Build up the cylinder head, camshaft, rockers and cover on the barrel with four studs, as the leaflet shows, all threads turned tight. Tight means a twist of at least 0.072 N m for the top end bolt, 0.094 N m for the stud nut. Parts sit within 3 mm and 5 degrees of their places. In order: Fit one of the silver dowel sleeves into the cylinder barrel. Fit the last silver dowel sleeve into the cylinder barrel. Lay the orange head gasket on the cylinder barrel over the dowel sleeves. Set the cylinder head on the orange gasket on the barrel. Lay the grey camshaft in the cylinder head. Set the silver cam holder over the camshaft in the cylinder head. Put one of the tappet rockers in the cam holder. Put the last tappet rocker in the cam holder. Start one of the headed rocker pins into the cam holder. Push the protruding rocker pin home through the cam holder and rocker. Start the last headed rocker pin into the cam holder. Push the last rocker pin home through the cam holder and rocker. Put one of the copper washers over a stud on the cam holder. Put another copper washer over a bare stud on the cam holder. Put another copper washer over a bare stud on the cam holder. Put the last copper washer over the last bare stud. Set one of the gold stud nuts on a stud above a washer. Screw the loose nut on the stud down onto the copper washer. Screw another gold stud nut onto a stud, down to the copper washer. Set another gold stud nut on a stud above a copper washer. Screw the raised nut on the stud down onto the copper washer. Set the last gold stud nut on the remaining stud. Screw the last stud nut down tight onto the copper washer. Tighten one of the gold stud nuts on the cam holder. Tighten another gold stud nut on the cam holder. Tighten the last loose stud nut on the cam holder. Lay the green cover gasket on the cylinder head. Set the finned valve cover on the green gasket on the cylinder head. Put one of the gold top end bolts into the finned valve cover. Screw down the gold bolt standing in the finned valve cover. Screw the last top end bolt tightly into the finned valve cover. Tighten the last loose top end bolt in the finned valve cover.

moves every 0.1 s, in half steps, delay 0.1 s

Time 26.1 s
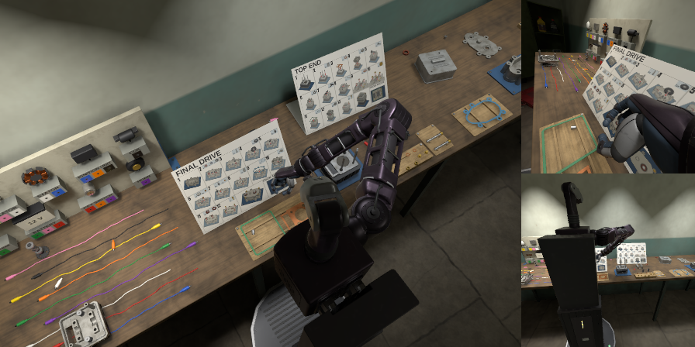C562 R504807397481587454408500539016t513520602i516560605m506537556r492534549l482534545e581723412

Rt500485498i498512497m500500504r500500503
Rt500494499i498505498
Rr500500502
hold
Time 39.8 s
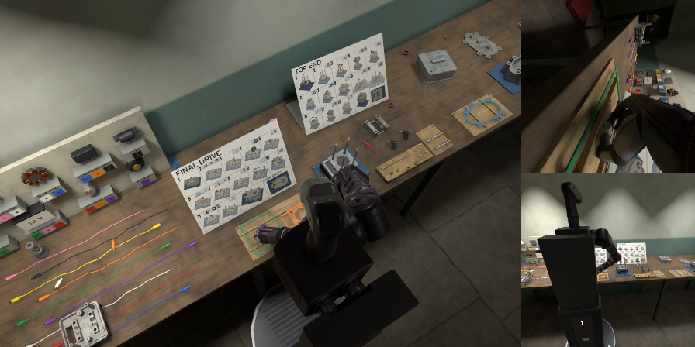C562 R488850377479571568405500470007t514526590i515553592m505537563r492534556l482533550e561780393

Ri500495500
Rt500496500i500495500
Rt500498500i500499500
Rt501502499i501498499m500500499r500500499l500500499
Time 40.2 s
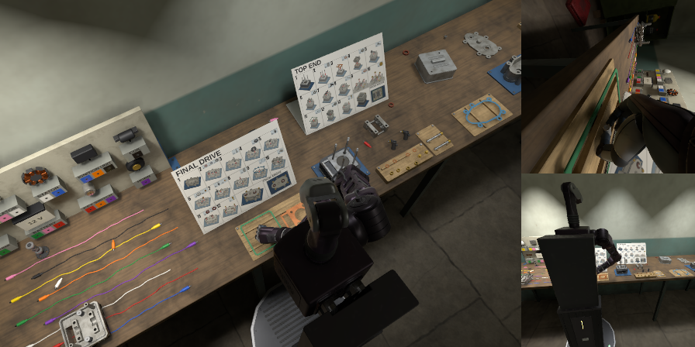C562 R488850377479571568405500470005t514525590i515549592m505537563r492534556l482533550e561780393

Rt501506498i501496497m500500497r500500497l500500498
Rt501504499i501497498l501500498
Rt500502499i500498499m500500497l501500498
Rt500501500m500500497r500500498l501500498
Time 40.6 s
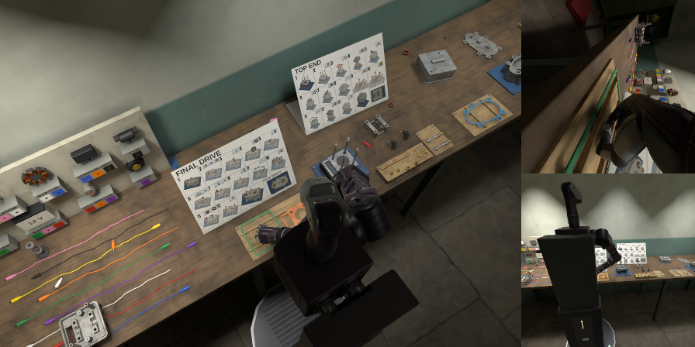C562 R488850377479571568405500470003t515527590i516548591m505537560r492534553l482533549e561780393

Rr500500498l500500498
Rt500502500i500497500m500500498r500500498l500500498
hold
hold
Rt500504499r500501499l500501499
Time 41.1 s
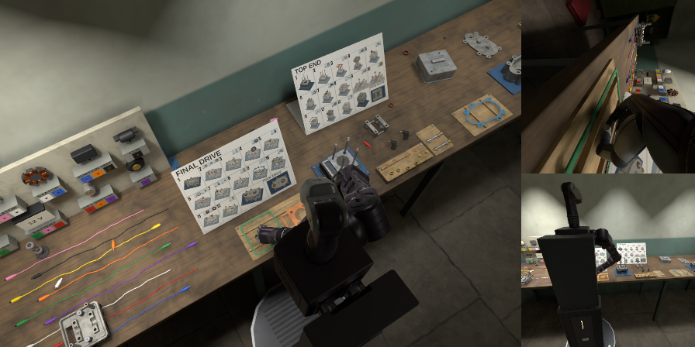C562 R488850377479571568405500470004t514526590i515548592m505537557r492534551l482533546e561780393

hold
hold
Ri501496498
Rt501505498m500500499r500501499
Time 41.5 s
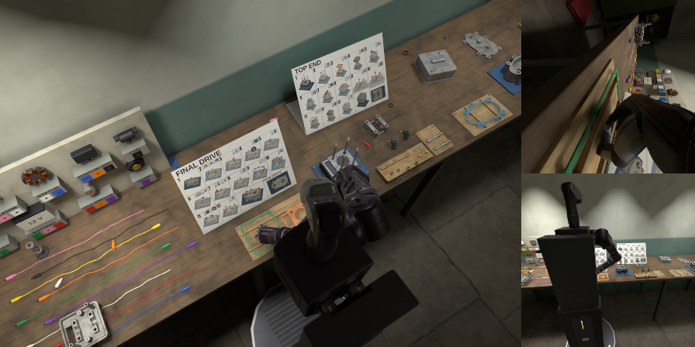C562 R488850377479571568405500470003t514527590i515548592m505537557r492534550l482534545e561780393

Rt501504498l500500499
Rm500501498
Rt501505498i501495498r500500499
R500496500t501506498i501494497m500501498r499501498l500501499
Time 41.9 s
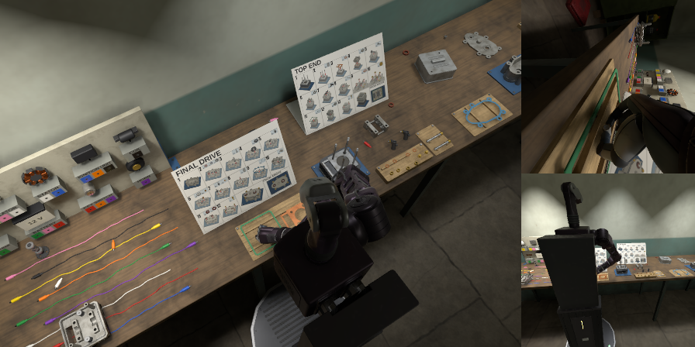C562 R488850377479571568405500470003t515527590i516548592m505537556r492535549l482534545e561780393

R502472504497502499500t500507498i501493497e505482518
R504446512491504500500t500506498i500494497m500500498l500501499e514466531
R515446530482508500500t500504498i500496498m500500499e533452537
R525456548473512500500t501503499m500500501r500499501l501499500
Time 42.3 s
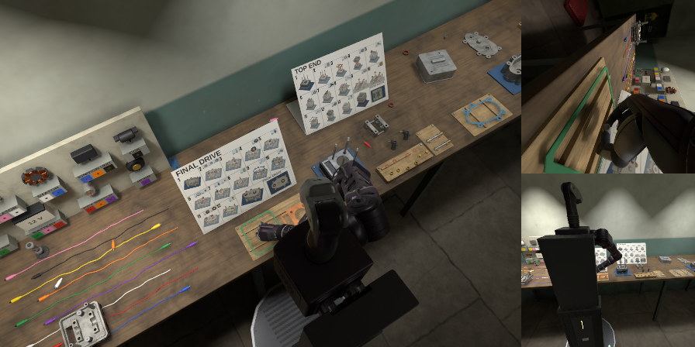C562 R489844379480573566404499472003t514527590i515548592m505538554r491536548l482535544e562777396

R528462555466516499500l501499501
R531464556464516500500m500499502
R531466556465516502500i501497498m500499502r500500501l500500501
R530468554466516499500
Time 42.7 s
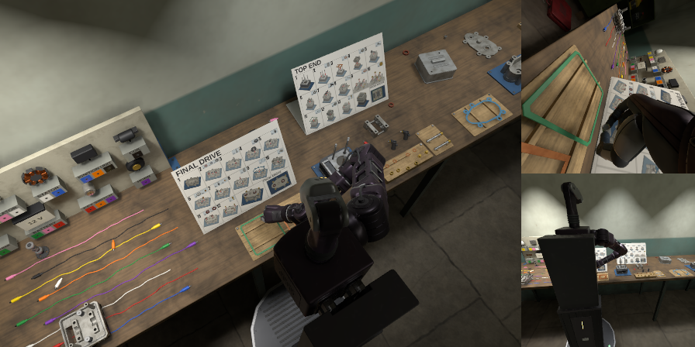C562 R495835389486586549402494483004t515527591i515548592m505538554r491535549l482534544e573764403

R529468557466516499500
R529468557466516499500
R531468556466516499500
R531468556466516499500e519428515
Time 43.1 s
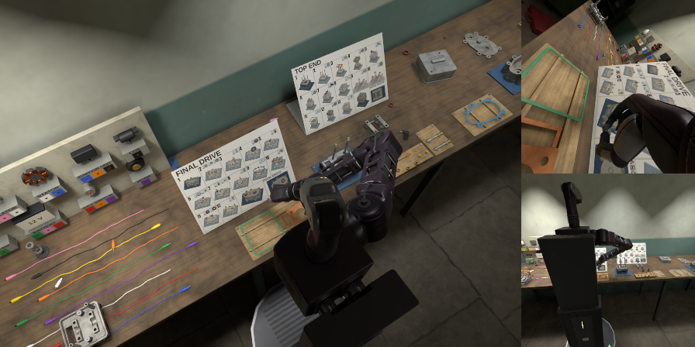C562 R502829401490596526400491497003t515527591i516548592m505537556r491535549l482534545e583751406

R531468556466516499500e510426515
R530470554466516499500e495426516
R527472549469514500500e484424517
R524474546474512502500
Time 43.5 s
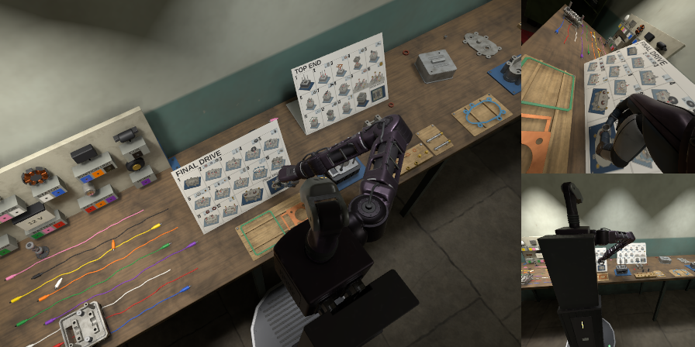C562 R509822413492600502401492511003t515527591i516548592m505537556r491535549l482534545e585736409

R518474540479512502500e475446513
R516480532481510498500e487466505
R517486525483506497500e504492500
R516490523483506497500e516506496
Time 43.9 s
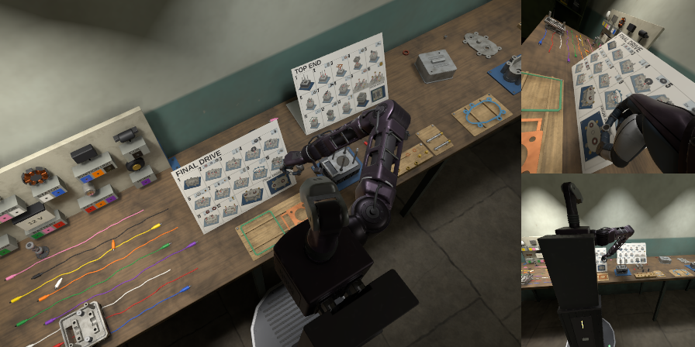C562 R514817421490598485402493521003t515527591i516548592m505537556r491535549l482534545e581724412

R516488523483508497500e512504496
R519482533479512499500e510502497
R524474546473514500500e510504497
R520480535478510500500e506506499
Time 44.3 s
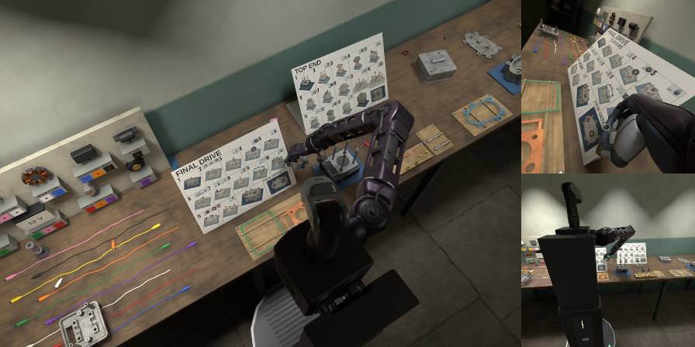C562 R518814427489596472404497527003t515527591i516548592m505537556r491535549l482534545e583725411

R508490512e502502499
Re502500499
hold
hold
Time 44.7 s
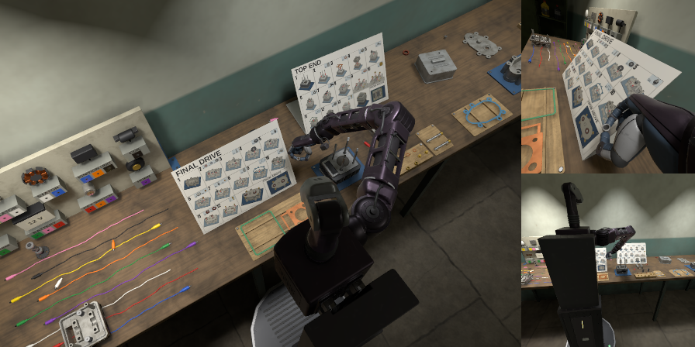C562 R521811432488592463405500531003t515527591i516548592m505537556r491535549l482534545e584725411

B502495500
B507483500
B513470500
B517461500
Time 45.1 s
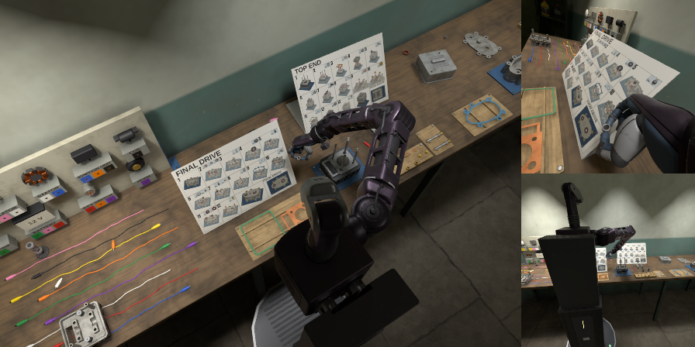C562 R522811433488593464405500531003t515527591i516548592m505537556r491535549l482534545e586725413

B519455500
B519455500
B516460500
B513469499
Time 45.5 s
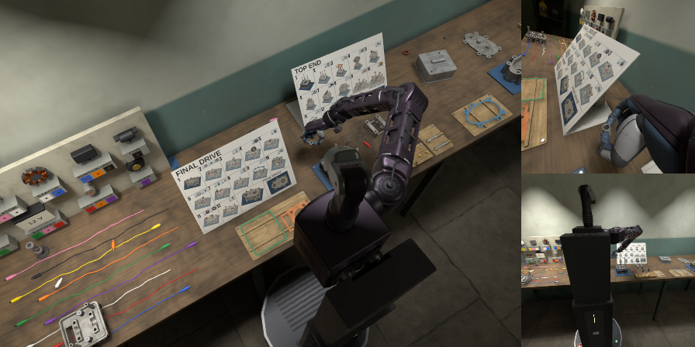C562 R535812451488592463405500531003t515527591i516548592m505537556r491535549l482534545e598725429

B508482500
hold
hold
hold
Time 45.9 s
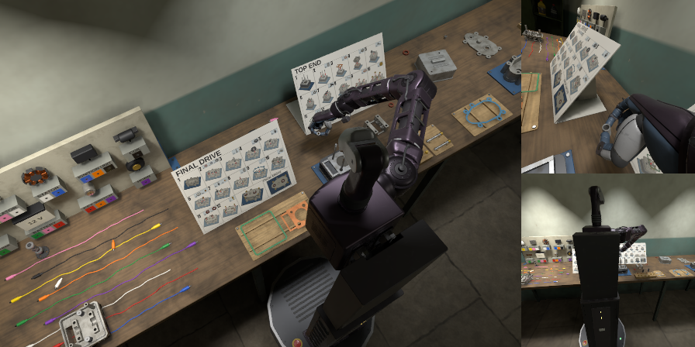C562 R541812459488592463405500531003t515527591i516548592m505537556r491535549l482534545e603725438

hold
hold
hold
hold
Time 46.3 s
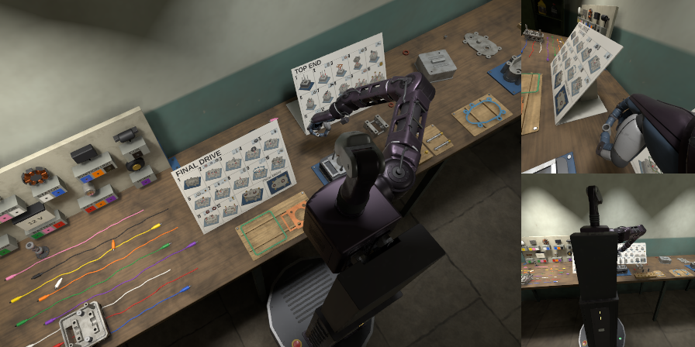C562 R540811458488592464405500531003t515527591i516548592m505537556r491535549l482534545e603725437

hold
hold
hold
R515464494495504503500e533486485
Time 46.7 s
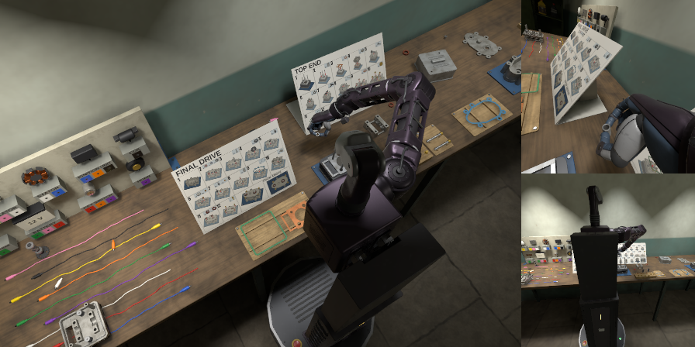C562 R540811458488592464405500531003t515527591i516548592m505537556r491535549l482534545e603725437

R533434490488508506500e562484473
R553444484480510510500t500504498e573500463
R566472480476514510500t500505498i500496498
R570492480472516512500i500495498m500501499r500500499
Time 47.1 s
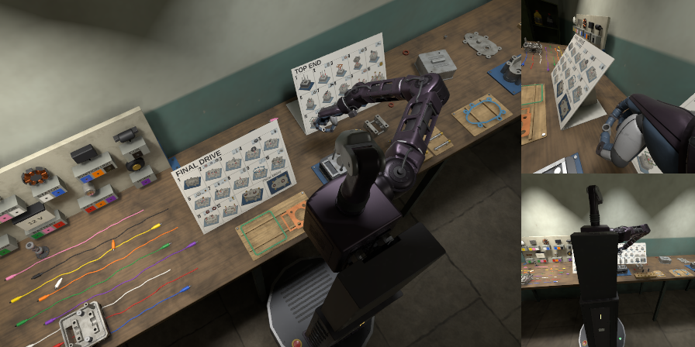C562 R547802456482588457407499536003t515527590i516548592m505537556r491535549l482534545e614723432

R569498481472516512500t501506497m500501498l500500499
R570502480472514512500t500505498r500501498
R565502482474514511500t500503498i500497498r500500499
R539500489486508507500t500503499m500500501r500500501l501500500
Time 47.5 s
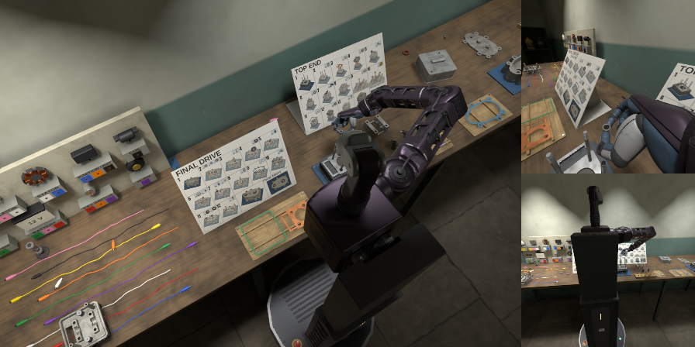C562 R562801452469576443412499547003t514527590i515548592m505538554r491536548l481534544e625728424

R511500495495502503500i501496498l501500501
Rm500499502
hold
R499498498
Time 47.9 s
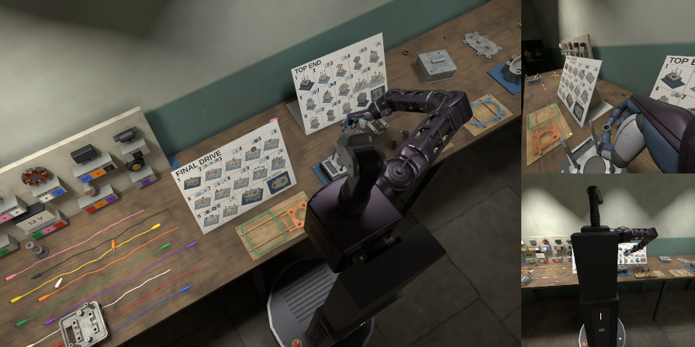C562 R567801450464570439414499551003t514527590i515548592m505537555r491535549l482534544e627729422

hold
R501502497
R499508498
R499512498
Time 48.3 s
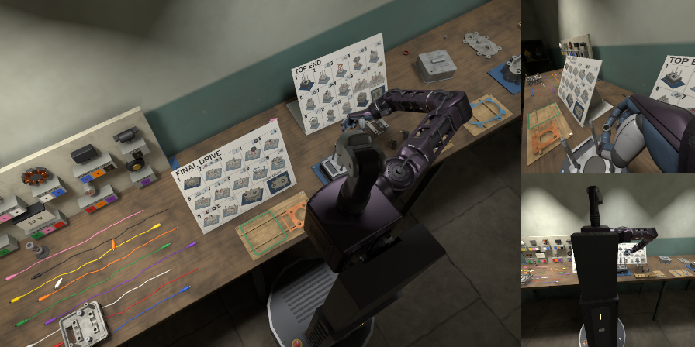C562 R567801450464571439414500551003t514527590i516548592m505537556r491535549l482534545e627729422

R501512497502500499500
R501510497e504510494
Re504512495
hold
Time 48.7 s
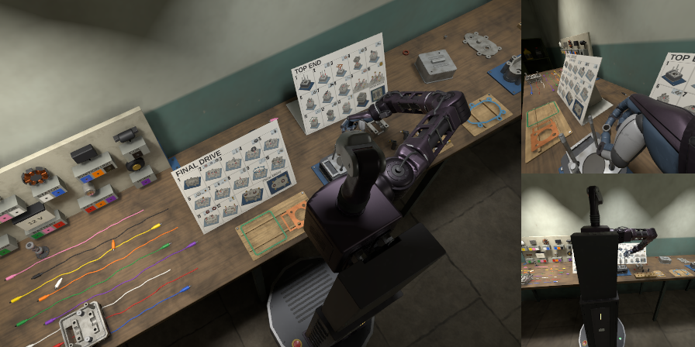C562 R567803450464571439414499551003t514527590i516548592m505537556r491535549l482534545e627730422

hold
hold
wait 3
R496498497
hold
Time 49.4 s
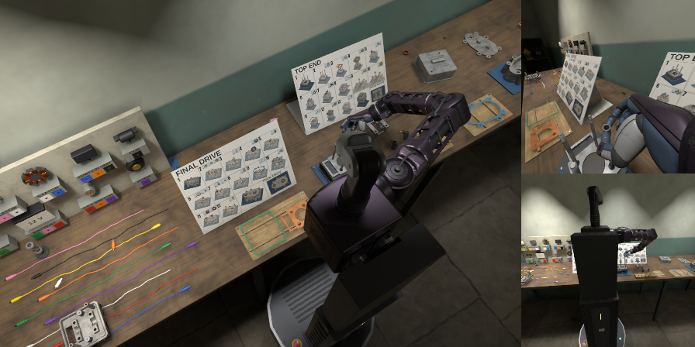C562 R568804450464571439414500551003t514527590i516548592m505537556r491535549l482534545e627731422

hold
hold
R500498500501502502500
R500500500
R499502498
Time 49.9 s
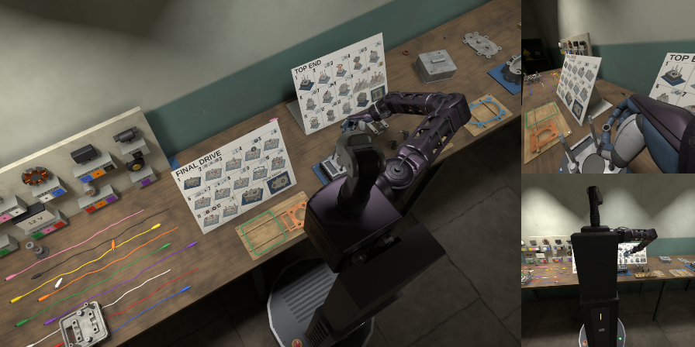C562 R568803450463571440414499551003t514527590i516548592m505537556r491535549l482534545e627731422

R497502499
R497502499
R499504498
Re503512496
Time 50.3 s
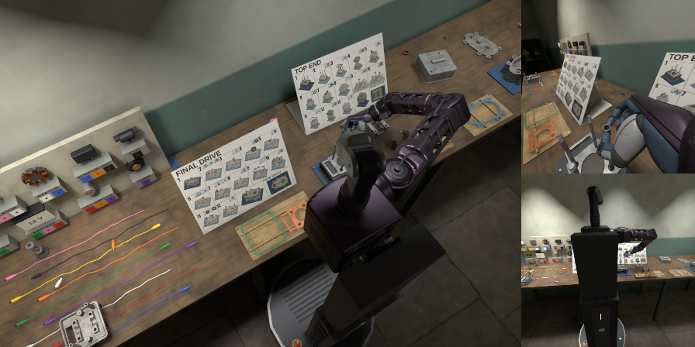C562 R567804450463571440414499551003t514527590i516548592m505537556r491535549l482534545e627731422

R499502498
R499502498
R496504497501500502500
R496506497
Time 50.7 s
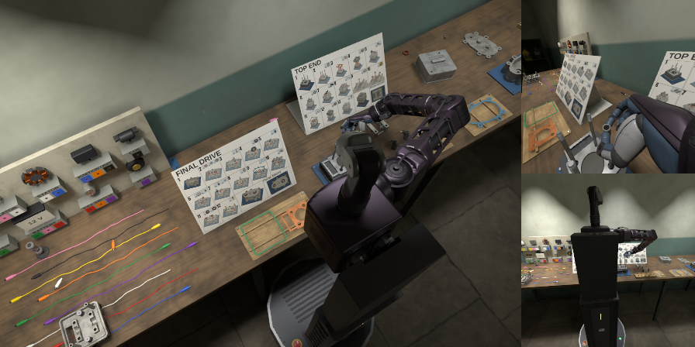C562 R568805450463571440414498551003t514527590i516548592m505537556r491535549l482534545e628733422

R499506498
R499504498
hold
hold
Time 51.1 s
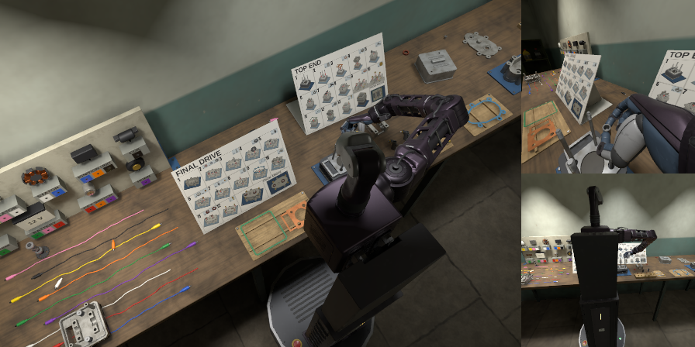C562 R567806450462571440414498551003t514527590i516548592m505537556r491535549l482534545e627733422

hold
R497520499t502506498i501495497
R499542498t502508497i501493496m500501499r500500499
R499550498i501492496m500501498l500500499
R497550499499500498500t501510496i501491495r500500498
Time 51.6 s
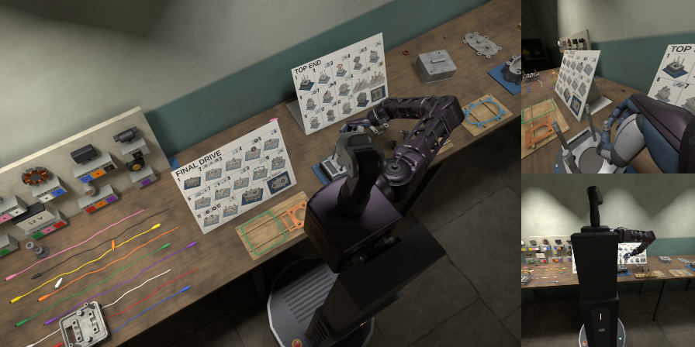C562 R568812450462571440414498551003t515527590i515548592m505537555r491535549l482534545e625736424

R497552499t501512495i502489494m500500498r500501498l500501499
R499552498t502513493i503488492l500501499
R499550498t502515492i503486491
R498546496t502516491i502485489
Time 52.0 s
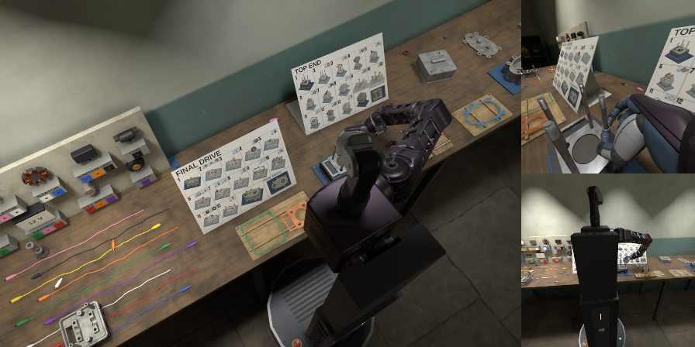C562 R568824450463570439414499551003t515527590i516548592m505538553r492536547l482535543e619743427

R497536499t502517490
R499524498t502515492i503486491
R499512498t501510495i502490494m500501499
Rt501508496i502492495
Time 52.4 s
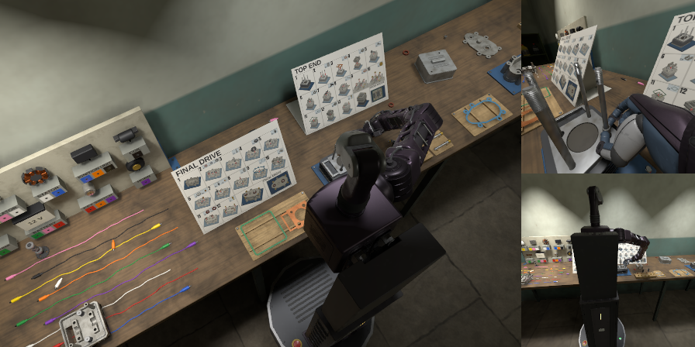C562 R568831450463570440414499551003t515527591i515548592m505537553r492536547l481535543e615749428

hold
hold
R498500496
R496504497
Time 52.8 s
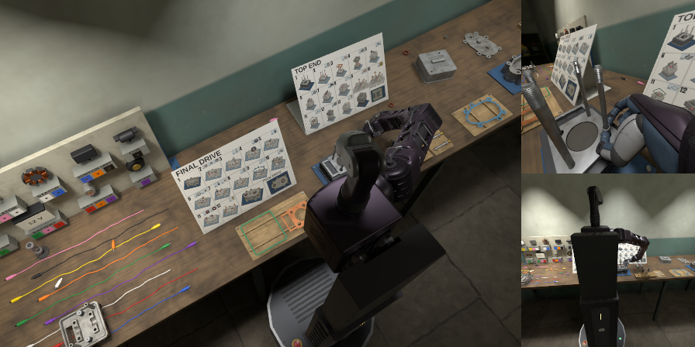C562 R568831450463571440414499551003t515527590i517547592m505538552r492536547l481535543e614750428

R497510499
R499512498
R498510496t501510496i500491495
Rt500512495i500490494
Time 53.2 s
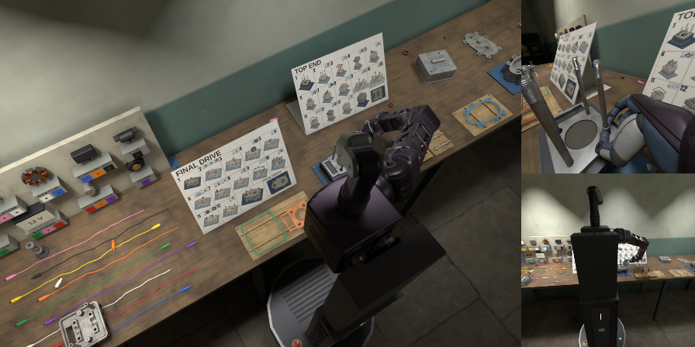C562 R568832450463571440414499551004t516527590i517547591m505538552r492536547l481535543e613751428

Rt500513494i501488493
Rt500515493i501487491
Rt500516492i502485490
R500502500t501518491
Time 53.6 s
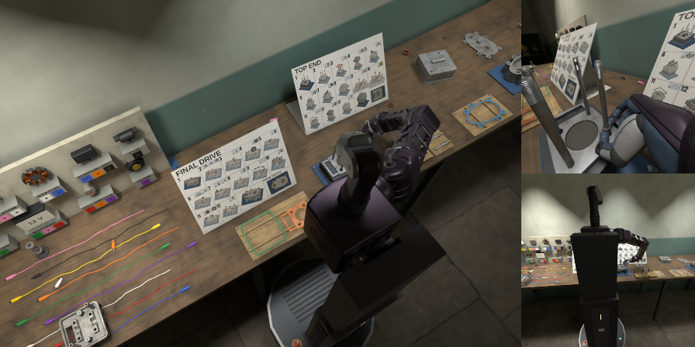C562 R567832450463571440414498551004t516527590i515547591m505538552r492536547l481535543e613751428

hold
hold
hold
R497500499
hold
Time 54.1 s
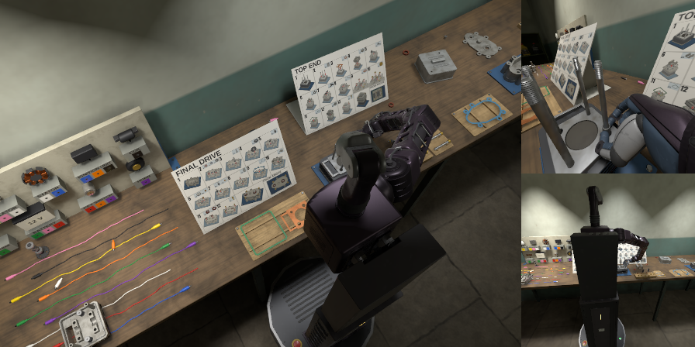C562 R567832450463571440414498551004t516527591i515547591m505538552r492536547l481535543e613751428

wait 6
Rt500514492i503487492
Rt500506498i501495498
Rt500499500i500501500
Rt500497500i500503500
Rt500496500i499505500
Rt500497500
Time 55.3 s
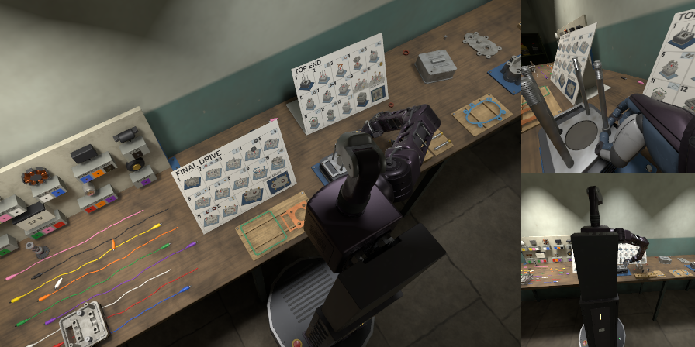C562 R567832450463571440414499551006t516525591i516548591m505538552r492536547l481535543e613751428

hold
Rt500499500
R499498498502500499500i500502501
R500496496512500492500
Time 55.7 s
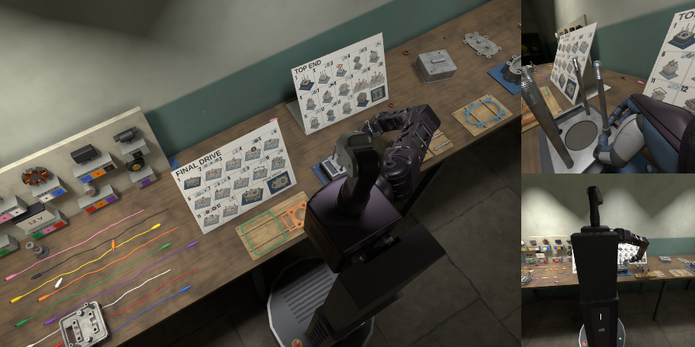C562 R567832450463571440414499551010t516522591i515551591m505538552r492536547l481535543e613751428

R500494496521500485500t500502500
R502488495527500482500i500502500m500500501r500500501l500500501
R502482495528500481500t499502500m500499504r500498503l500498502
R498486496519500488500m500499505r500497504l501497503
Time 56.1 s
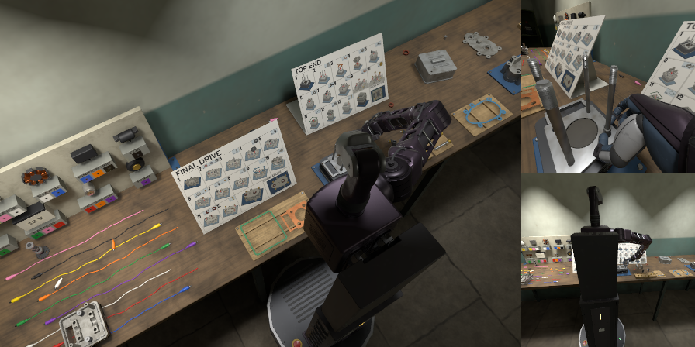C562 R568831450472583452414500551010t516524591i515553592m505538553r492536548l481535543e619744426

Rt499501500m500498507r500499504l500499503
Rm500499506r500500503l500500502
Rr500500502l500500501
Rt499504500i500495500m500500503r500499504l501499504
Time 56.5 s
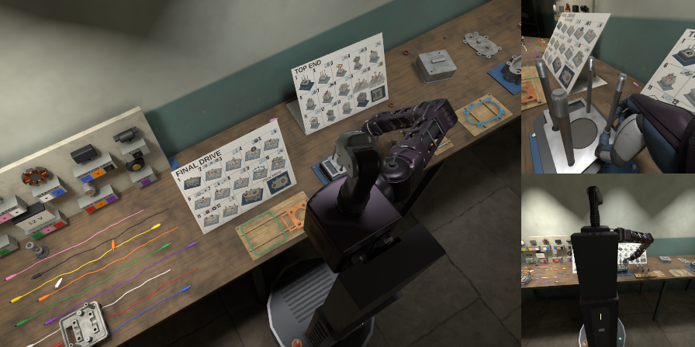C562 R568830450474587457414500551008t515525591i515554592m505536560r492534552l481533547e622741425

R498496496
R499492498t500504500r500500502
Ri500498500
hold
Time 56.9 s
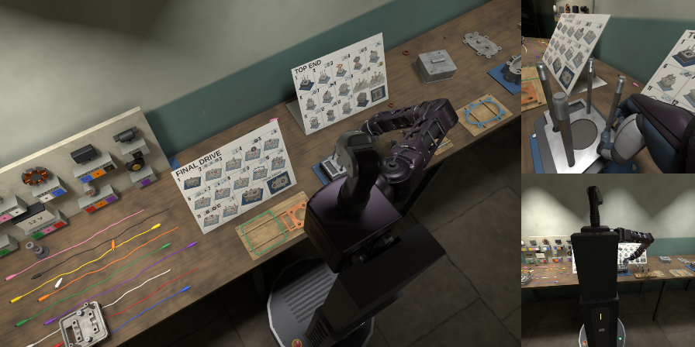C562 R568829450474587457414500551002t514528591i515550592m505536562r492534556l482532550e622740425

R499502498t501502498i501496498
R499506498t502514491i504485490m500500498r500500498l500500498
R498510496t503522483i505477481m500500497l501500498
R499512498t503522485i505479484r500500497
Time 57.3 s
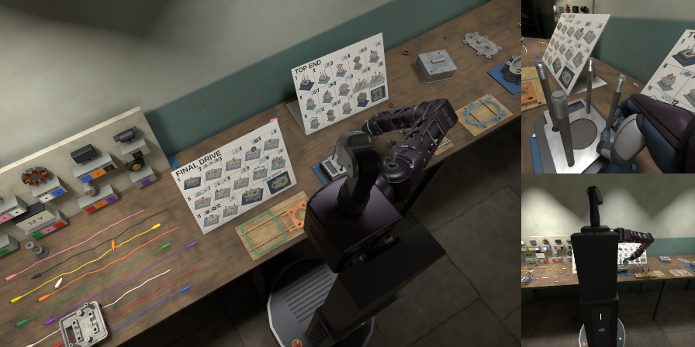C562 R568830450474586457414500551002t515528590i515549591m505536562r492534554l482532549e622741425

R499514498t502521487i505479486m500500497l501500498
R498518496t501520487i504481487m500500497r500500498
R500520496t500518489i503483489r500500498l500500498
R500520496t500515491i503486492m500500497r500500498l500500498
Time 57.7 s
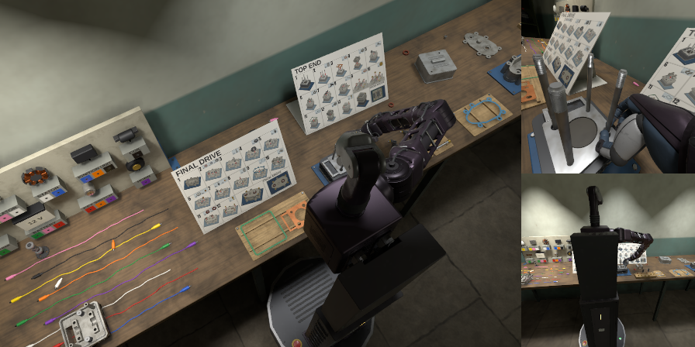C562 R568831450474586457414500551002t517528591i516548591m506536558r492534552l483532547e621742425

R500520496t499513492i502488494r500500498
R500522496t500513493m500500497r500500498l500500498
R501518497t500515492i503486493r500500498l500501498
Rt500518490i503484491m500501498r500501498
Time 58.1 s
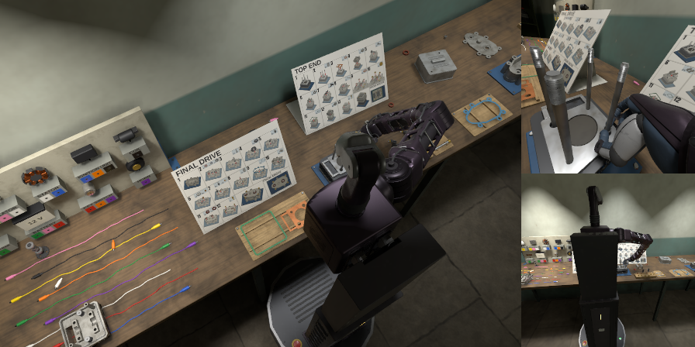C562 R568833450474586457414499551003t517527590i516548590m506536555r492533550l482533545e620743426

Rt501523486i504480487
Rt501523485i505480486l500501499
Rt501519489i504483489
R501510497t500508497i501493497
R501504497t500499500i500501500l500499501
R500498500t500497500i500503500
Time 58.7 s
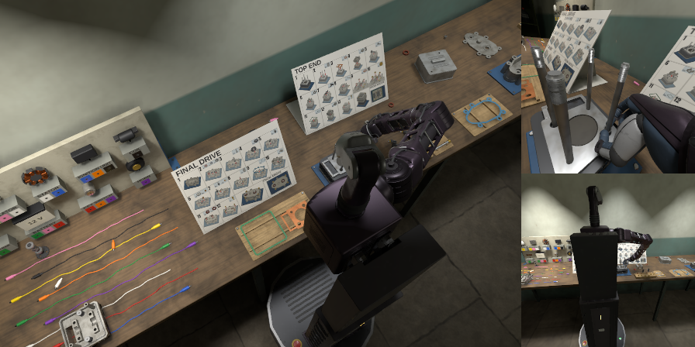C562 R568833450474587457414499551003t517528590i516548590m506537553r492534548l482534543e620743425

R503486505500500500500t500494501i500504500
R510454520
R515424530t499498500i499504501m500499502r500500502l500500501
R513406525t498500500m500500505r500498503l501499502
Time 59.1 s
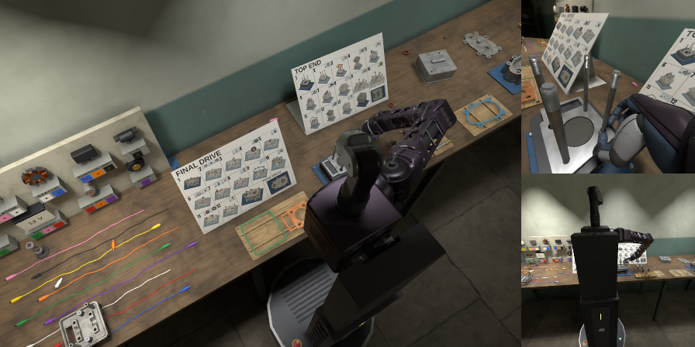C562 R569828453474586457414499551010t517523591i516552590m506537553r492534548l482533544e622740425

R507396514i499503501m500499506r500499505l501500504e544458467
R505390509m500500505e545468461
R506396508t499500500m500500504l500500502
R503432505m500500503r500500502l500500502
